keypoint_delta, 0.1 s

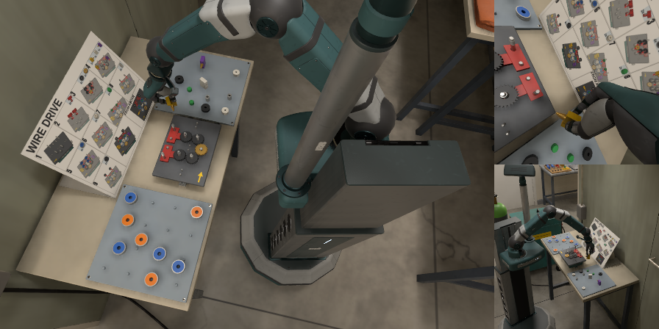R -216 859 593, 37 91 18, -92 39 -8, 3, tips 15 34 124, 16 59 126, 6 44 68. Base. Camera 1827, 4 92 39, 100 -5 0

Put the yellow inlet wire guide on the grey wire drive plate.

R499498476501495517511494513t501505498i501495499m500500500
